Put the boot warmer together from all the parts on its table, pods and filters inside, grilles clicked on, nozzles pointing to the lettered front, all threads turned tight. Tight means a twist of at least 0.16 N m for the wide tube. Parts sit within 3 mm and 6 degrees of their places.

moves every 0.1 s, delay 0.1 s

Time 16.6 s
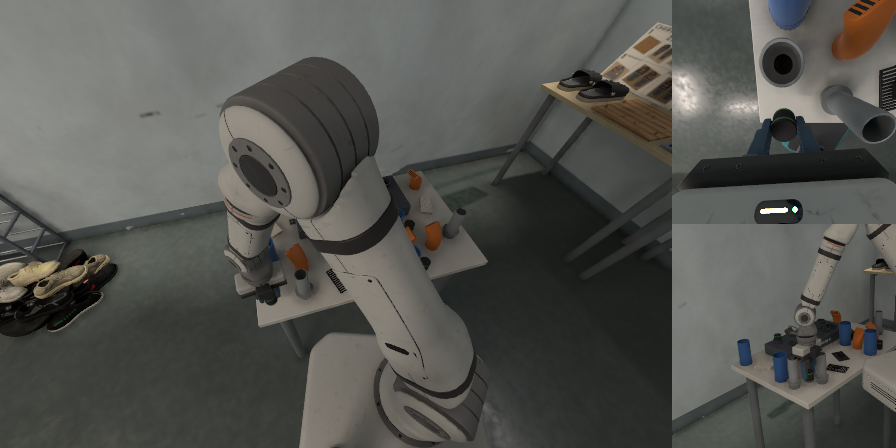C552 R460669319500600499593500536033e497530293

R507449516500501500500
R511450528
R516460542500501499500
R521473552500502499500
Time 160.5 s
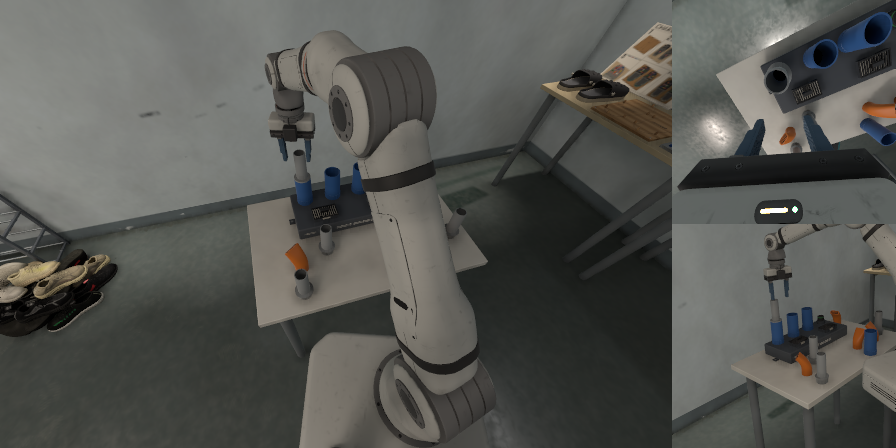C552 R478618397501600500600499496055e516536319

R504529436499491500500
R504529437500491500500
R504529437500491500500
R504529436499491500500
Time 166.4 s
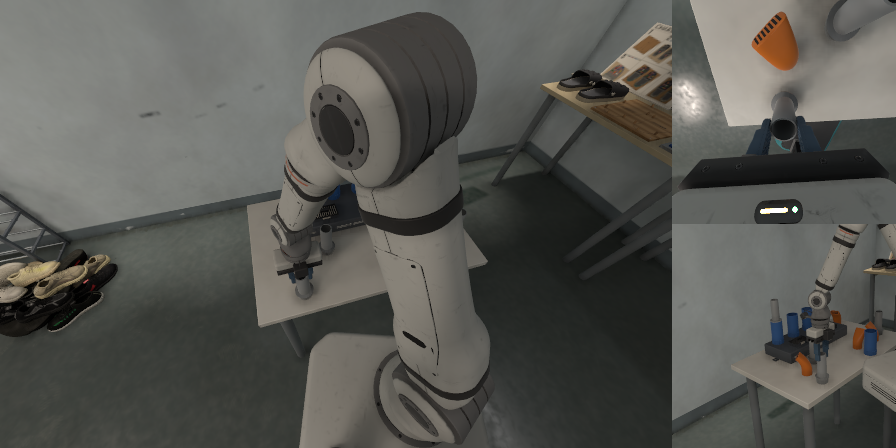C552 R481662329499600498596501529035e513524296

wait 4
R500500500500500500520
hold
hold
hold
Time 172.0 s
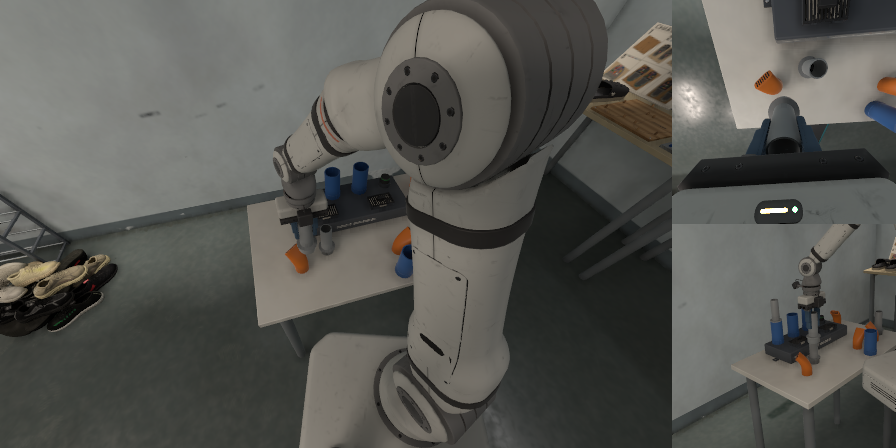C552 R486635351500600498596501528035e525519289

R514484565
R515487566
R515488566
R514489567
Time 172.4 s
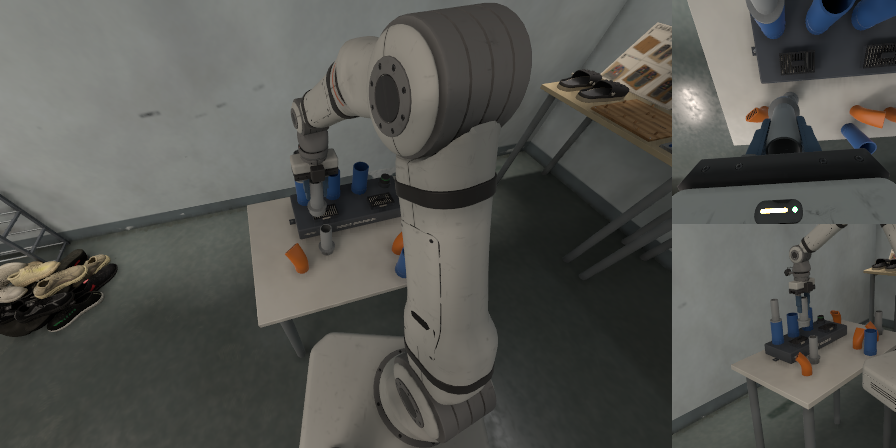C552 R493628379500600498596501528035e525524303

R514491567501501500500
R514494567
R514498565
R512506554
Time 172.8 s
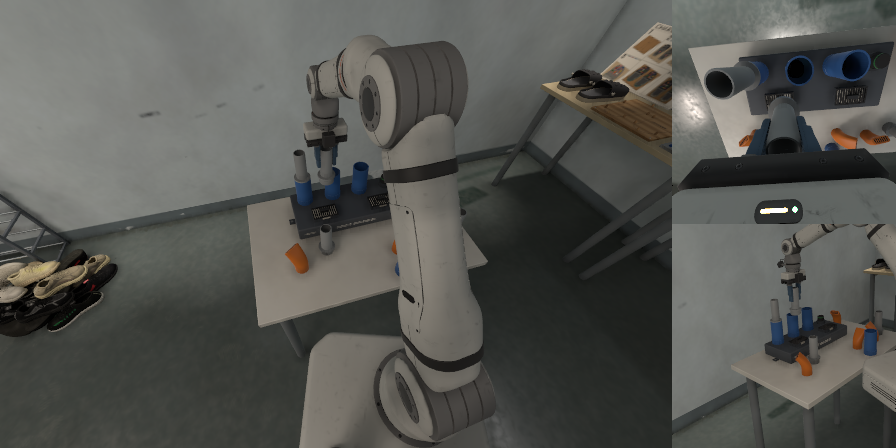C552 R499624407500600498596501527035e524535321

R509513540
R504511521
R501504507
hold
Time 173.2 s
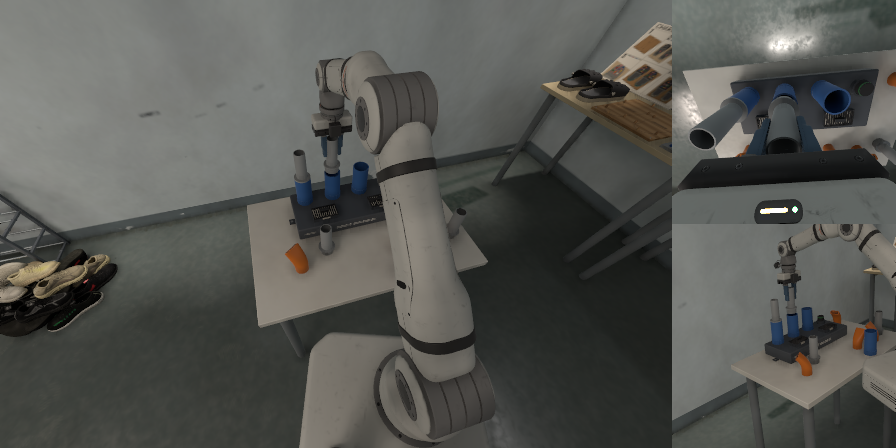C552 R503628421500600498596501527035e524547335

hold
hold
R500502499500500499500
R500504499
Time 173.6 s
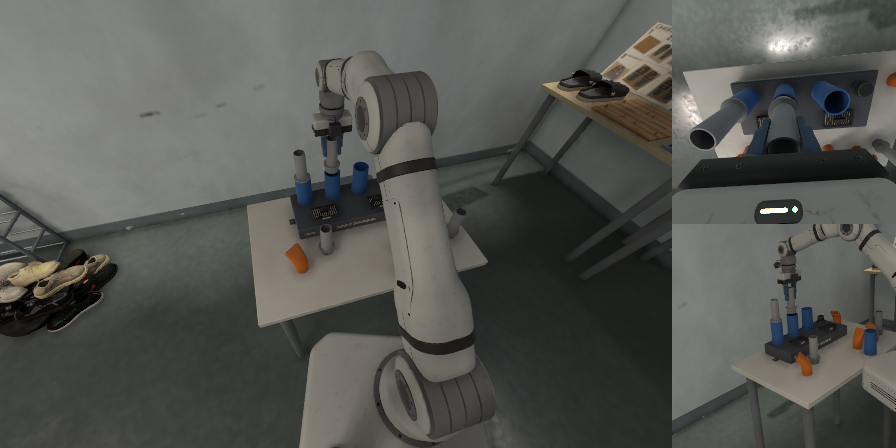C552 R503628421500600499596500527035e524547335

R500505499
R501505499500502500500
R501504499500508500500
R500503499500515500500
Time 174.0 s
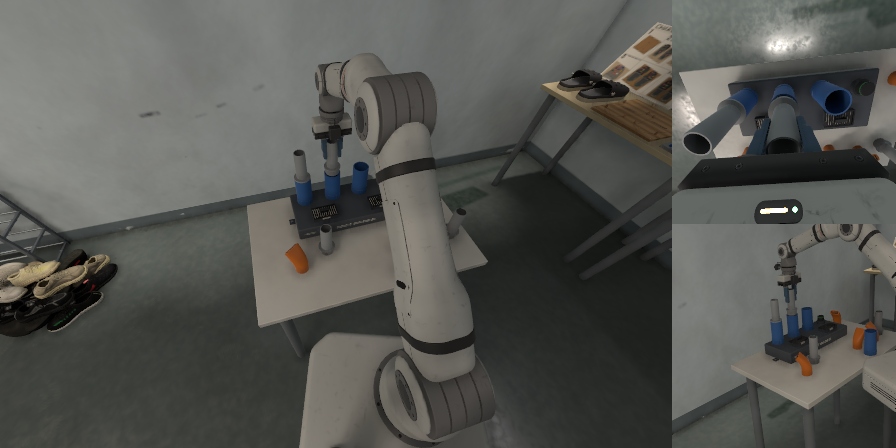C552 R503630421501600499597500524035e524548335

R499502500500518500500
R500502500500519500500
R500503500500519500500
R500503499500517500500
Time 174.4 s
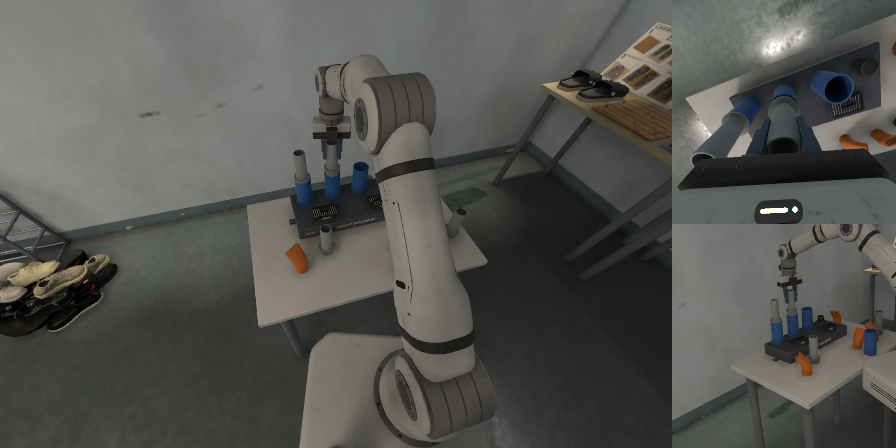C552 R503631421501600499600499498035e524548335

R500503499500511500500
R500504500
R500505500
R500505500
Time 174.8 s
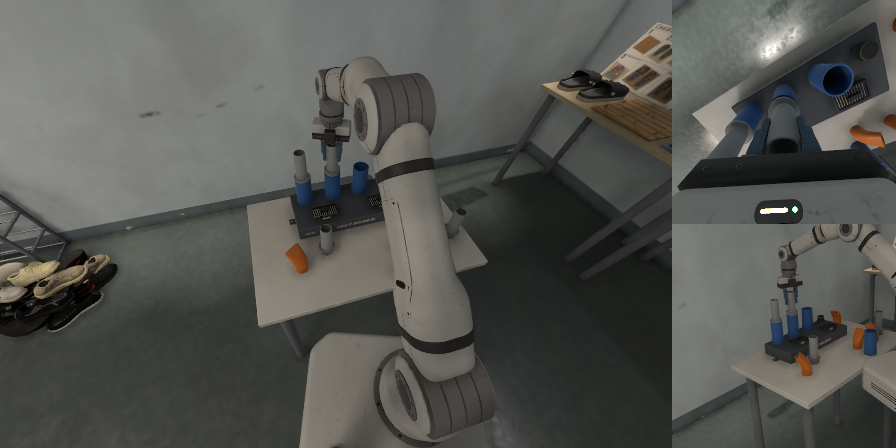C552 R503633421500600499599499484035e524548336

R500505499
R500505500
R500504500
R500504500
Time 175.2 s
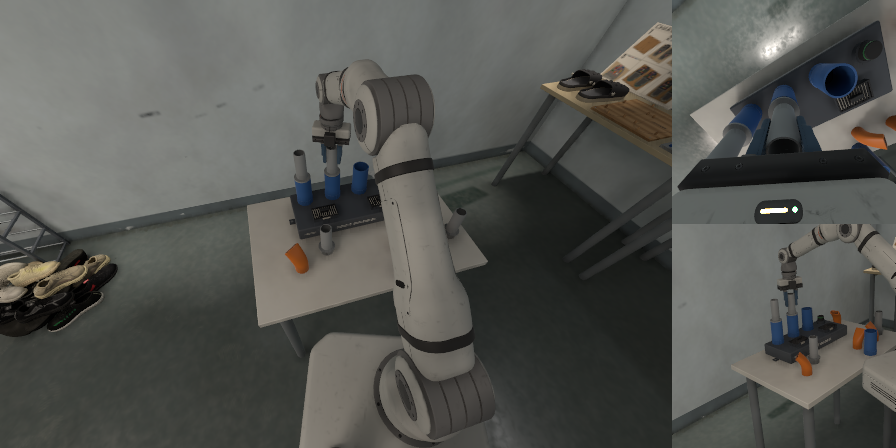C552 R503635421500600499599499485035e524549336

hold
R500502500500500500514
hold
hold
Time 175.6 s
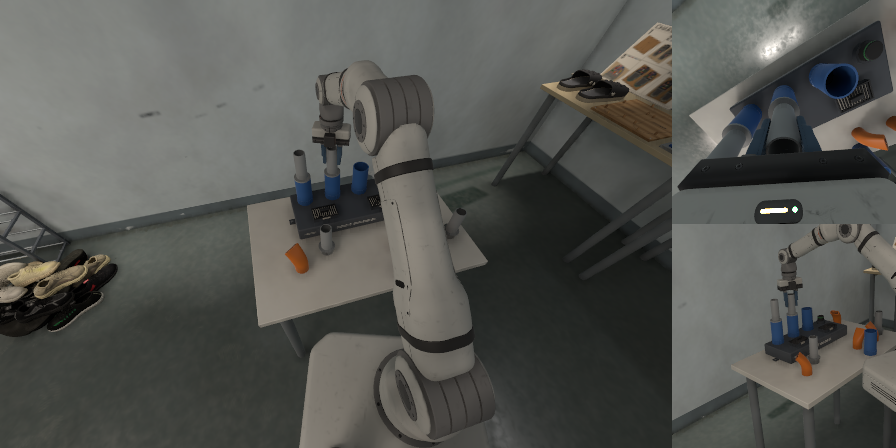C552 R503636421501600499599499485035e524549336

hold
hold
hold
hold
hold
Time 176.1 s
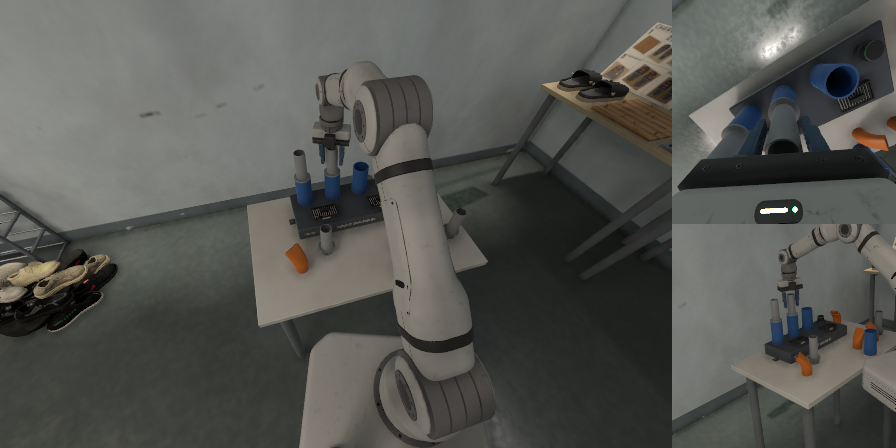C552 R503636421500600499599499485049e524549336

R500480499
R500459500500500500519
R502446500500502500500
R505449502500504500500
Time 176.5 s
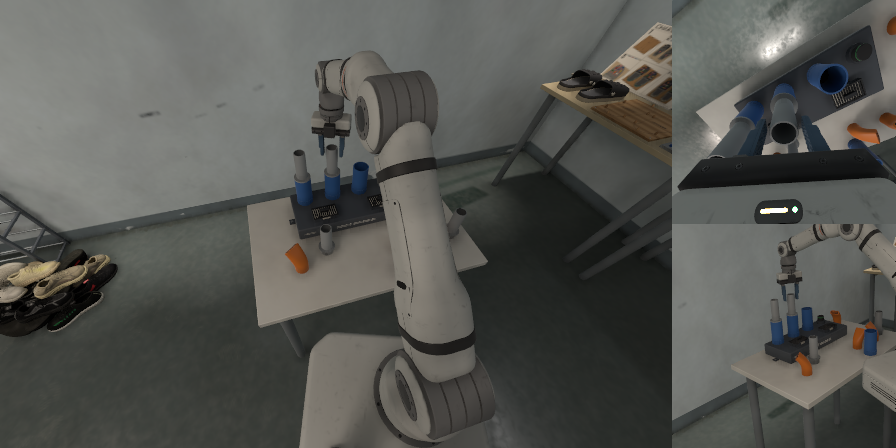C552 R503625421500600499599499484051e524547335

R517468506500507500500
R530491509500510500500
R543513513500513500500
R552526515500515500500
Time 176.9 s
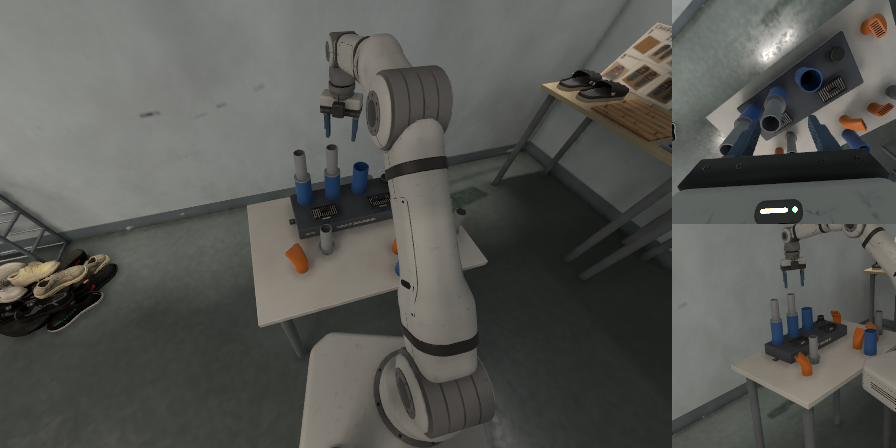C552 R512615424500600499596500472068e528545333

R556532516500516500500
R557532517500516500500
R556531517501516500500
R556531516501517500500
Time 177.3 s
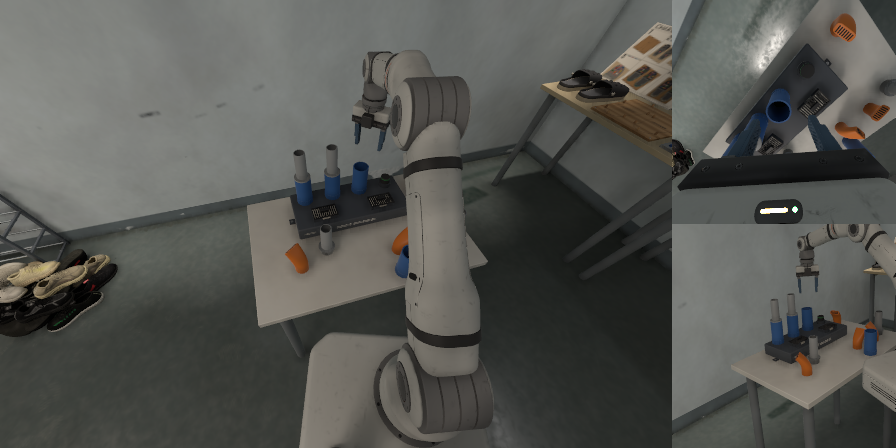C552 R536628430500600499587500451068e538550339

R556531516500517499500
R556532516500516499500
R556532516500516500500
R556531516501516500500
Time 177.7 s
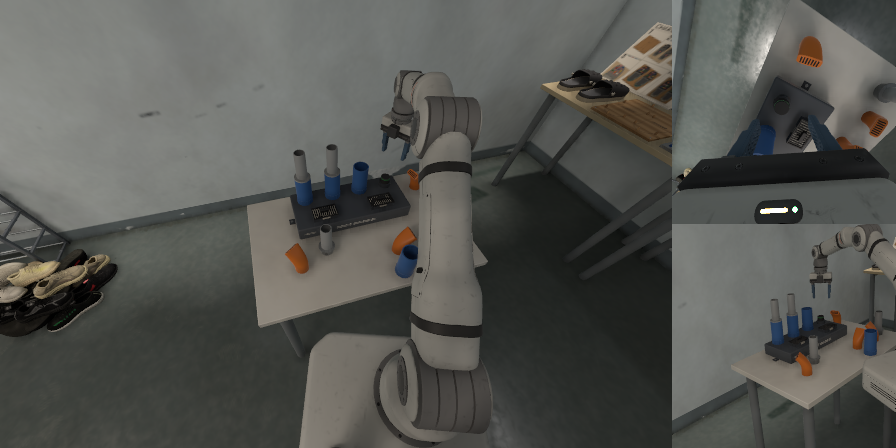C552 R559641437500600499572499431068e549561347

R556531517501517499500
R554532516500516499500
R544532512500514500500
R531529508501511500500
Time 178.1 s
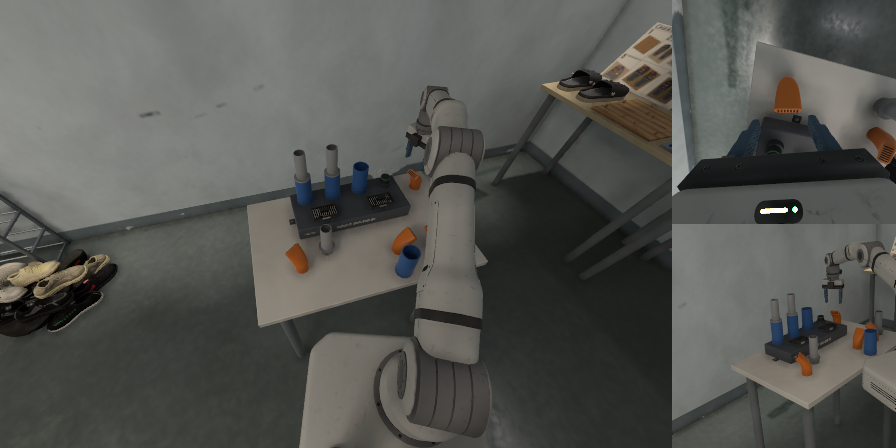C552 R583655444500600499554499416068e562579354

R515517505501506499500
hold
hold
R500499499
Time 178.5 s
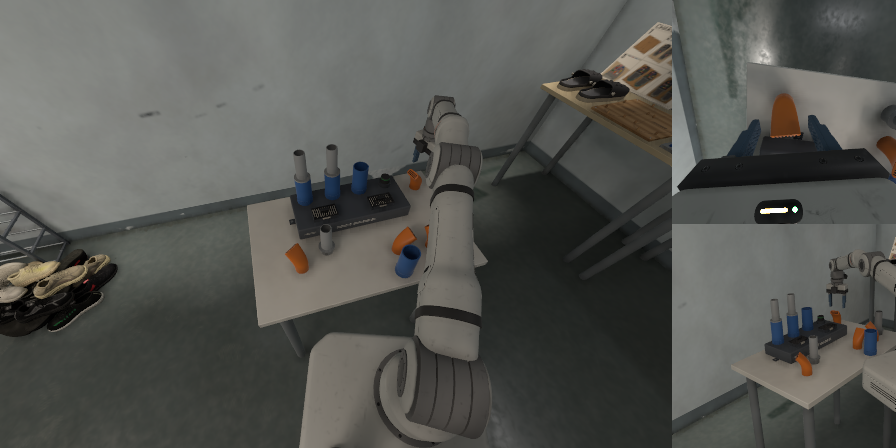C552 R589661445500600500547500412068e566590357

hold
R500502500
R499516500
R499533500
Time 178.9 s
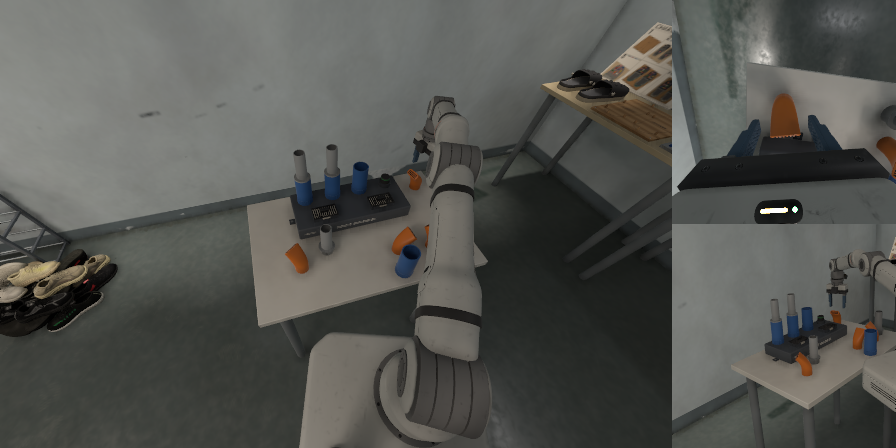C552 R589662446500600500547500412068e566589357

R499544499
R500543500
R500532499
R500520500
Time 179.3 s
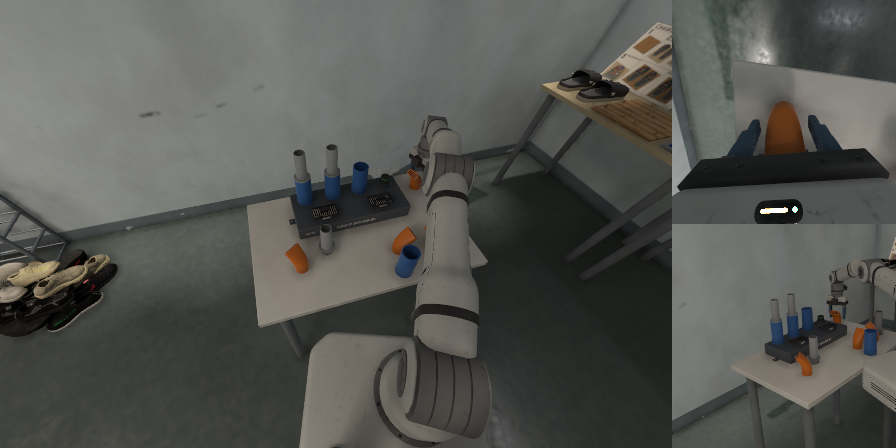C552 R588680445500600499547499412068e566597358

R500508500
R500503500
hold
R500500499500500500475
hold
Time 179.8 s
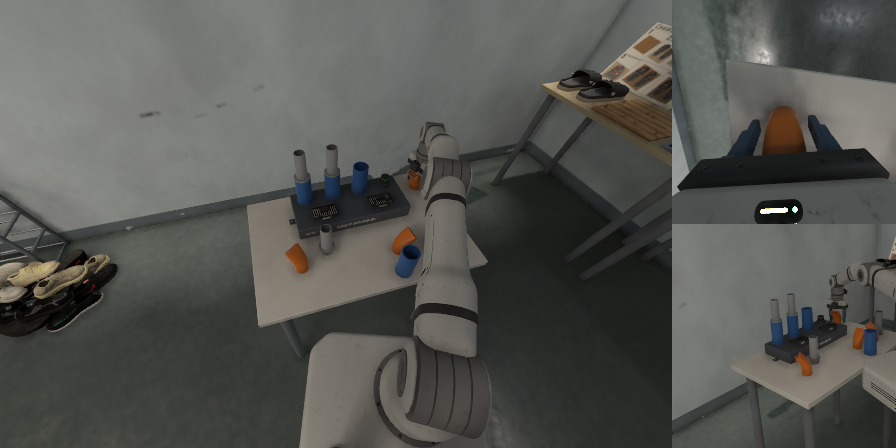C552 R588683445500600500547500412068e566600359

R500499500
hold
hold
hold
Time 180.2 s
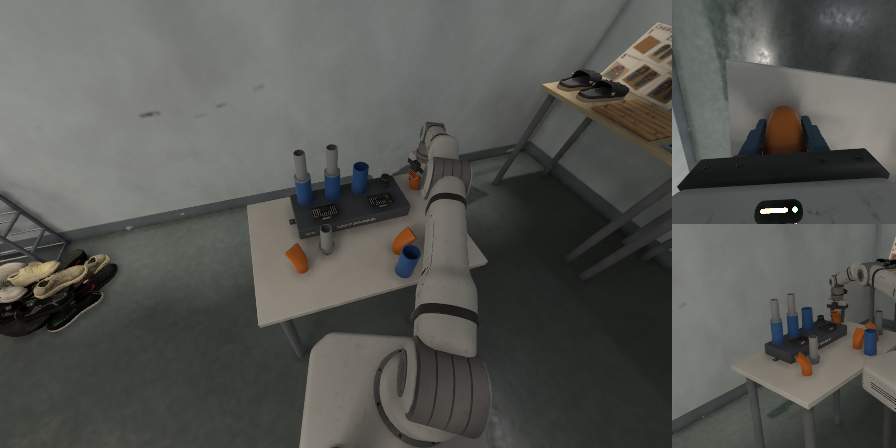C552 R588683445500600500547500412049e566600359

R500499500
R500493500
R500486500
R500478499
R500474499
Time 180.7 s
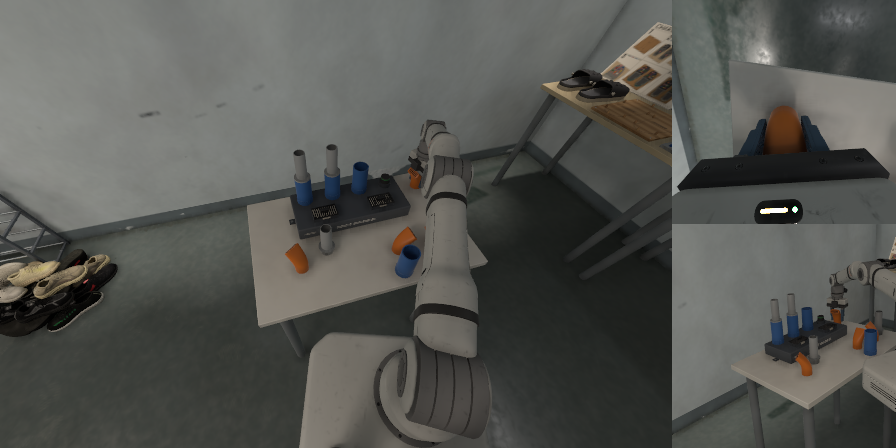C552 R588680445500600500547500412048e566599358

R500473500
R500478500
R500488500
R500496500
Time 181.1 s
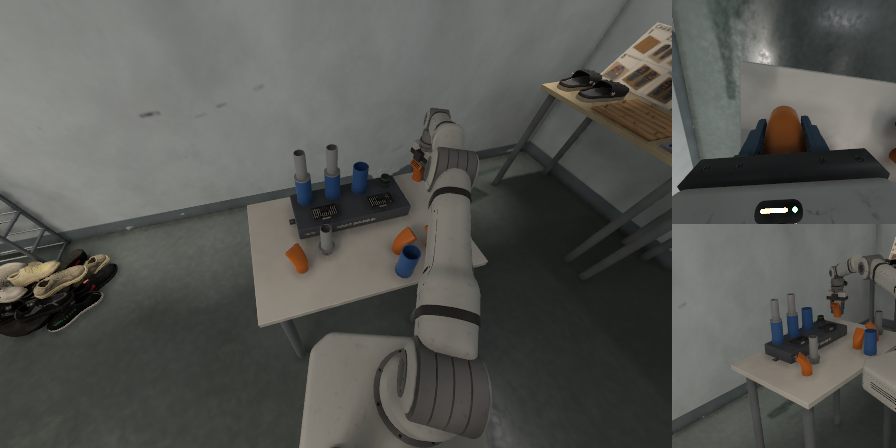C552 R588670445500600500547500412048e566593357

hold
hold
R486484496500494500500
R472469492500488500500
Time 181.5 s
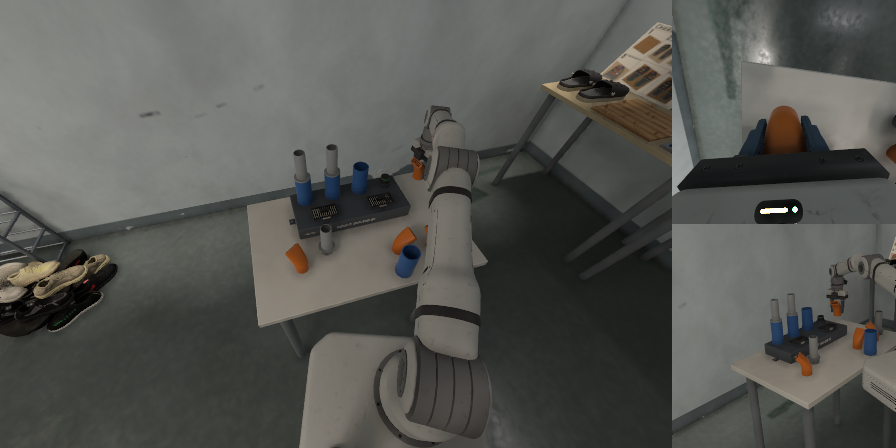C552 R588669445500600500548499412048e566592357

R459458488500485500500
R455459487500484501500
R451458486499483501500
R450458485499483500500
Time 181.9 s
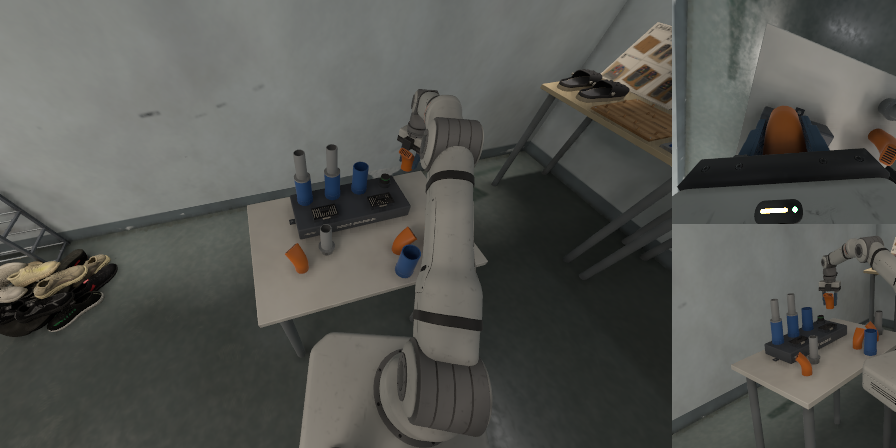C552 R570652441500600500566500425048e558573352

R450459486500483500500
R450460486500483500500
R450460485499483500500
R449460485499483500500
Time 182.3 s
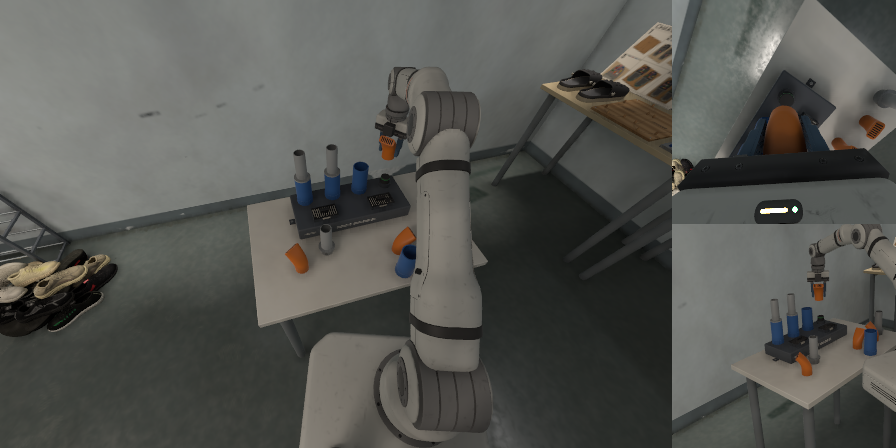C552 R549635435500600500583500445048e547558345

R449461486499483501500
R449462485500483501500
R448463485500483500500
R447465484500483500500
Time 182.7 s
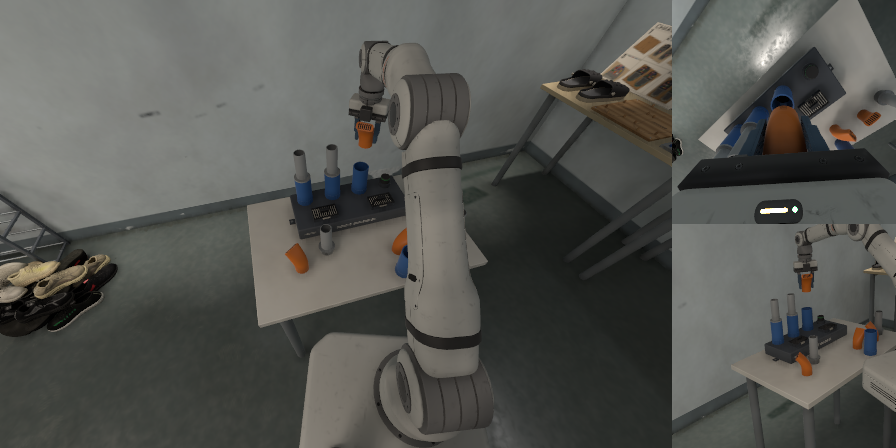C552 R527618428500600500595500467048e537549338

R447474485499484500500
R451486486499485501500
R464505490500487501500
R479518494500490500500
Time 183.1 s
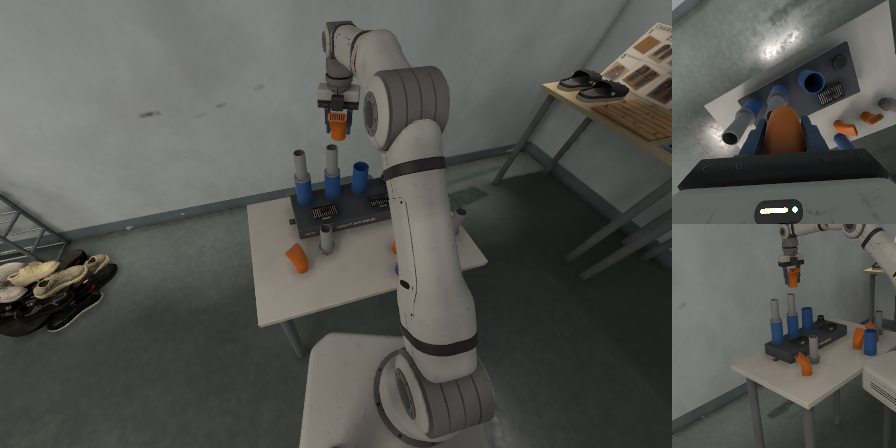C552 R506609423500600499600500490048e527545333

R492515498500495500500
R498506500
hold
hold
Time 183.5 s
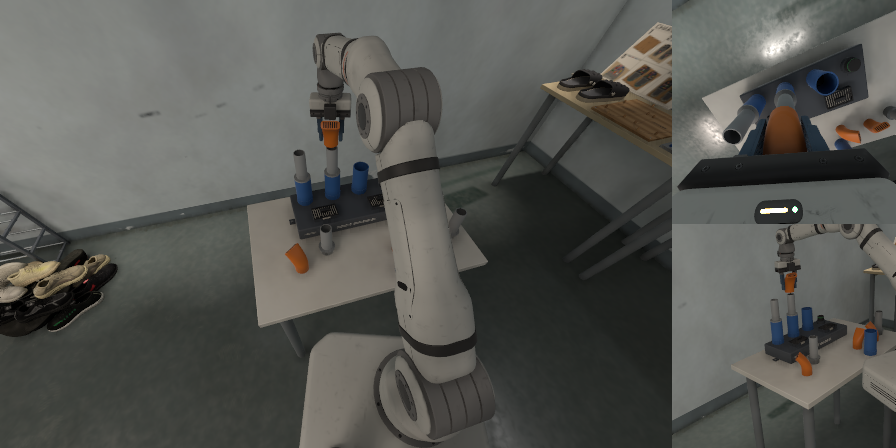C552 R502615422500600499600500497048e525546333

hold
R500501499
R501503498
R501504499
R501504499
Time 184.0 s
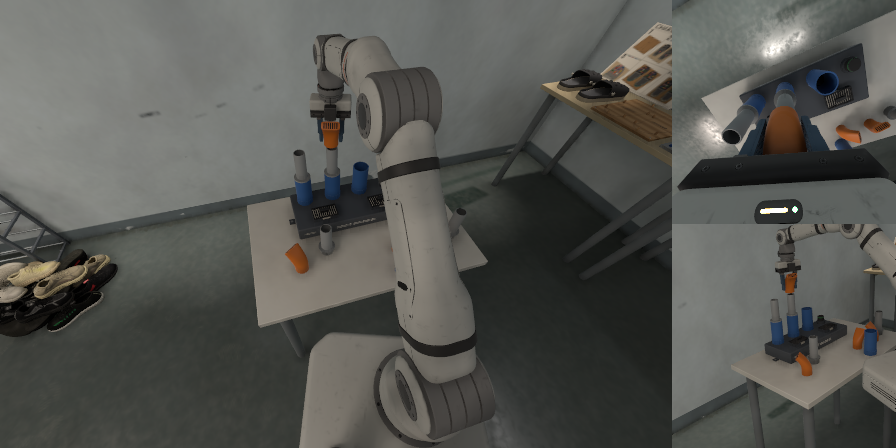C552 R502615421500600499600500497048e525545333

R500504499
R500503500500499499500
R500503500500494499500
R500503500500489500500
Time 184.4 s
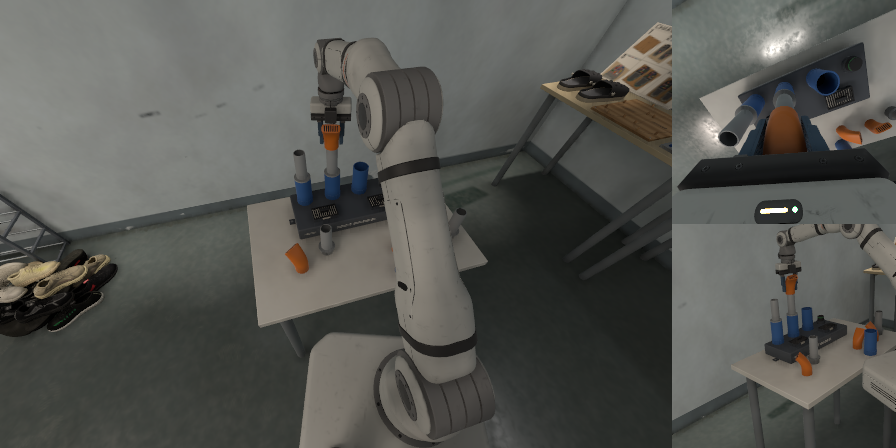C552 R502617421501600499600499497048e525545333

R500503499500487501500
R500502499500487500500
R500503500500487500500
R500503500500488500500
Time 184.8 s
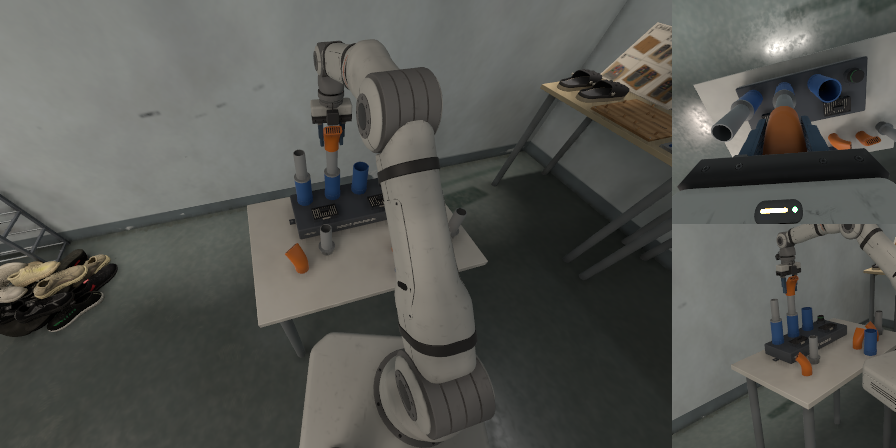C552 R502618421501600499599499515048e524546333

R501504500500492500500
R500505500
R500506500
R500506500
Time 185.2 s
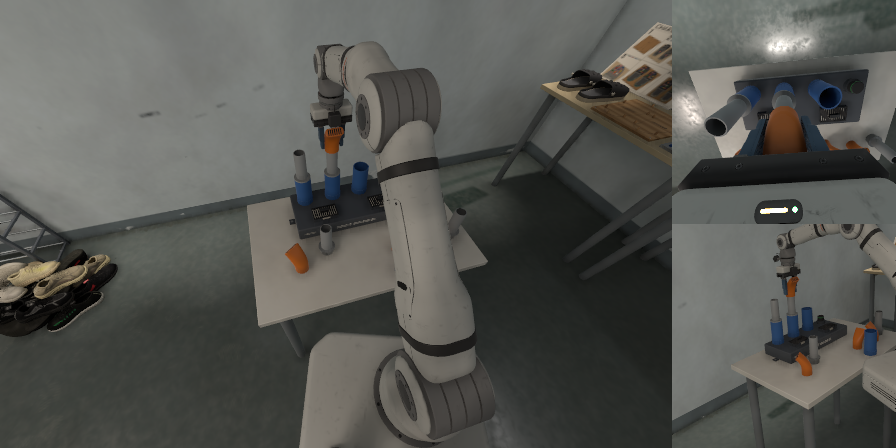C552 R503620421501600499596499527048e524546334

R500505500
R500505499
hold
R500501500500500500515
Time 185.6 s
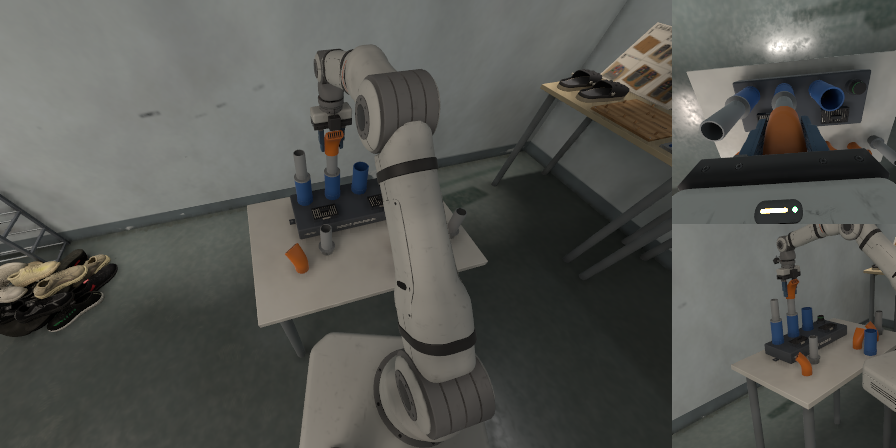C552 R503623421501600499596499527048e524546334

hold
hold
hold
hold
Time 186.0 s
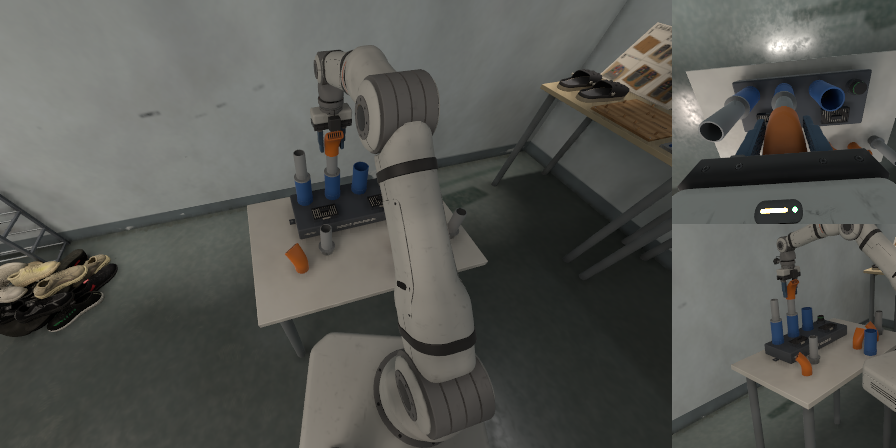C552 R502623421501600499596499527058e524546334

hold
hold
hold
R500480500
R500459500500500500510
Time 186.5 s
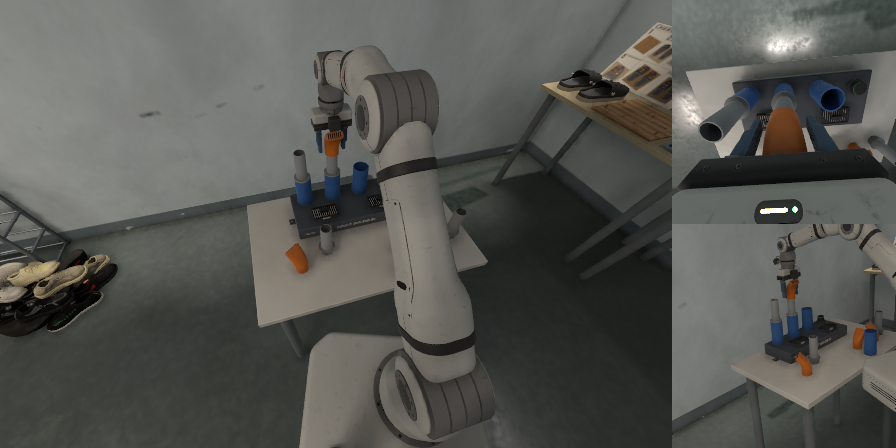C552 R503623421501600499596499527063e524546334

R500443499
R501440496
R504450485
R509467471
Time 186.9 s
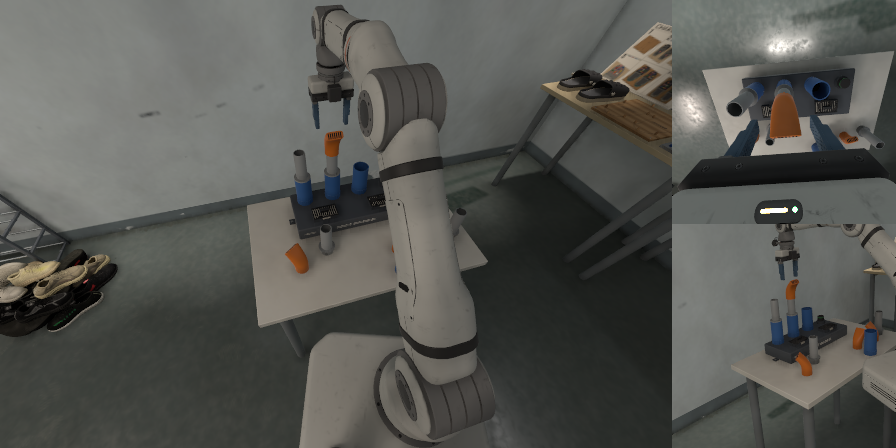C552 R503599420501600499596499526073e525544331

R517489457
R524508449500500501500
R531525450
R535534457
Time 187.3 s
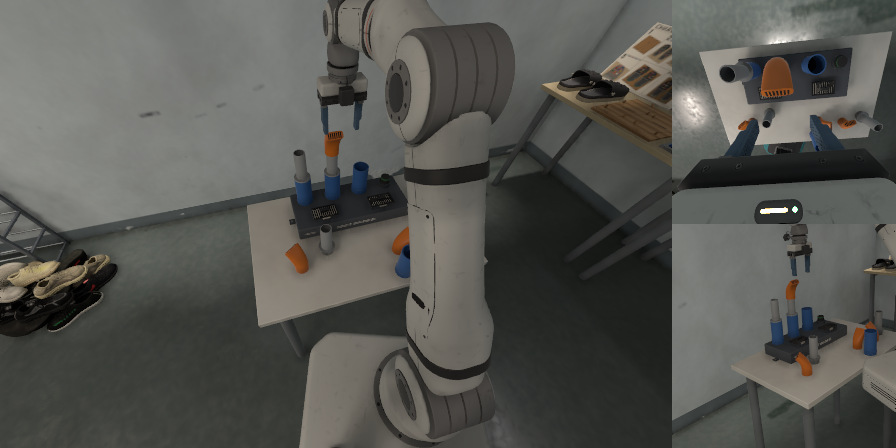C552 R511597402500600500596500527073e530530315

R536540462
R536540462
R537540461
R537540462500501499500
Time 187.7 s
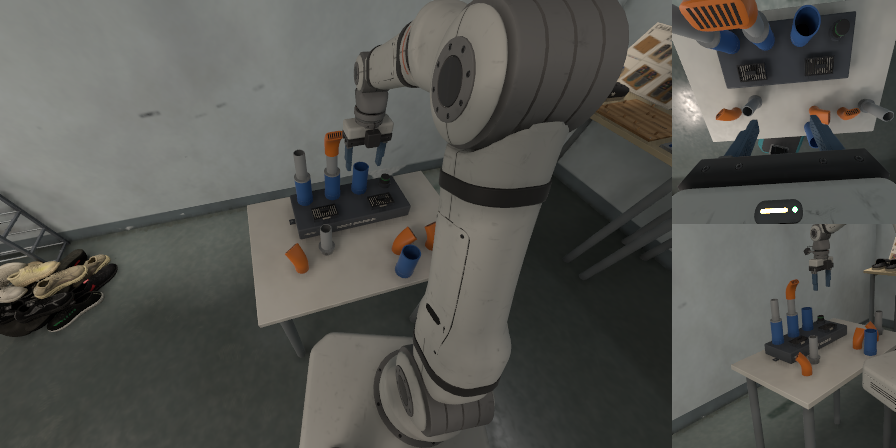C552 R526614385499600499596501527073e537522301

R537540462
R537539462
R537540462
R537540462
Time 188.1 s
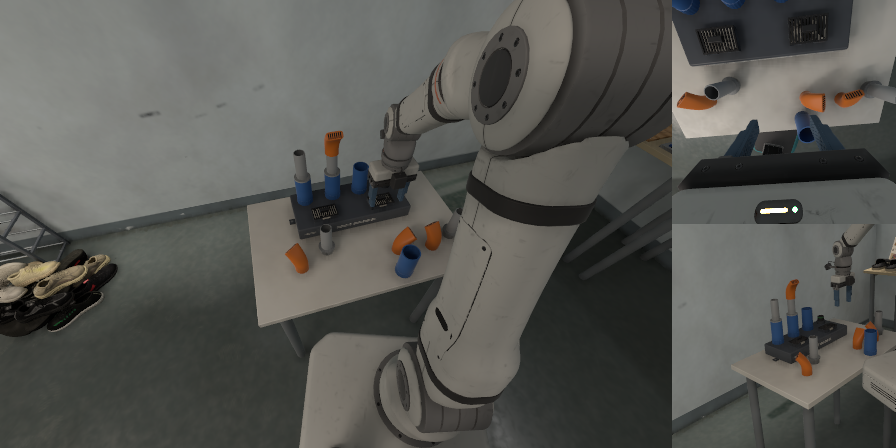C552 R541632368500600500597500526073e542519295

R536540462
R535539463
R528537471
R520533480
